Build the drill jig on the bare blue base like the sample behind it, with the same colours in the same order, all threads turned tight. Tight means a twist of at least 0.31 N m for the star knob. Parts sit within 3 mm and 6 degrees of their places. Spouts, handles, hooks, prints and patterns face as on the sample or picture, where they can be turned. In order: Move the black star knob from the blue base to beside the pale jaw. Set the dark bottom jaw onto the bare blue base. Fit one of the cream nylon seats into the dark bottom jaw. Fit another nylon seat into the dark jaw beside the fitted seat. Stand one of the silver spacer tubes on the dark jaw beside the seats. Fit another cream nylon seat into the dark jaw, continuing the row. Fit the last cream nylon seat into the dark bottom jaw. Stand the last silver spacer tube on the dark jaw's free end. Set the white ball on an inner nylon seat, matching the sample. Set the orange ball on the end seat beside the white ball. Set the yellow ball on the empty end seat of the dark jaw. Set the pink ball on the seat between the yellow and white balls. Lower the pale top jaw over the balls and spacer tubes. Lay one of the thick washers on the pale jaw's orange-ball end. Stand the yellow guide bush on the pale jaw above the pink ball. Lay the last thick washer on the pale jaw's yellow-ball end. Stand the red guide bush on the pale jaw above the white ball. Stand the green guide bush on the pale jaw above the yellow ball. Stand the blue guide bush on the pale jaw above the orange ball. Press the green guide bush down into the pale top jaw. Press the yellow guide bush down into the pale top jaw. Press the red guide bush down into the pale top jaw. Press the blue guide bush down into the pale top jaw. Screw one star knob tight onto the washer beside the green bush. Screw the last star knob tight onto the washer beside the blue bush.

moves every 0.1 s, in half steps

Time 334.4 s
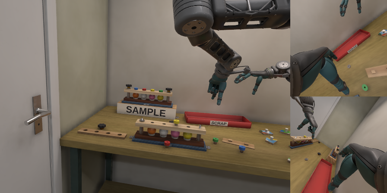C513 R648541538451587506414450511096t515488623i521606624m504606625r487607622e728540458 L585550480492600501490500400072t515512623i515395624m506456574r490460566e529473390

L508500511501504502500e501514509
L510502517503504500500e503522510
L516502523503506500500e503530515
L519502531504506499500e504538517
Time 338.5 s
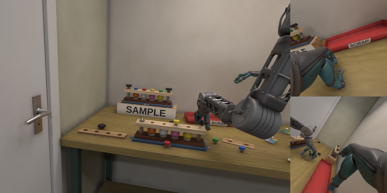C513 R649541538451587506414450511096t515488623i521606624m504606625r487607622e728540458 L584596504522597504518500402024t517480606i516425609m506456574r490460566e582543388

L500500500t500499500i501504498m500500499r499500500
Lt500497499i501510495m500500498r500500498
Lt500503501i500501499m500500501r500500501
hold
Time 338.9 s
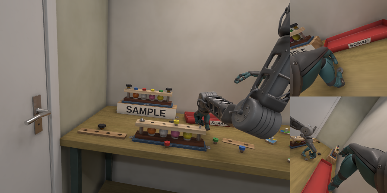C513 R648541538451587506414450511096t515488623i521606624m504606625r487607622e728540458 L584596504522597504518500402018t516476606i517431606m506456573r490460565e582543388

L500506500t500503501
L497520500500502500500
L497528500t501495500i501505500
L497526500t501495500
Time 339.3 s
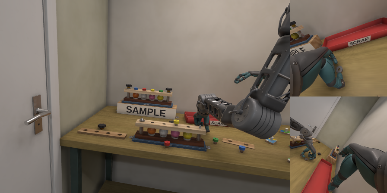C513 R649541538451587506414450511096t515488623i521606624m504606625r487607622e728540458 L584600504522597504517500401020t517478607i517429607m506456574r490460566e582543388

L500516500i501505500
Lt500498500i500505500
L501502502i500505500
L501502502t500498500i500505500
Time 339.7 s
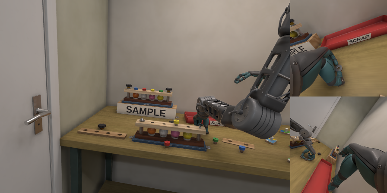C513 R649541538451587506414450511096t515488623i521606624m504606625r487607622e728540458 L584602504522597504517500401013t517473607i517435607m506456574r490460566e583543389

Lt500497500i500505500
Lt500499499i500502499
Lt500498498i500502498m500500498r500500498
Lm500500497r500500497
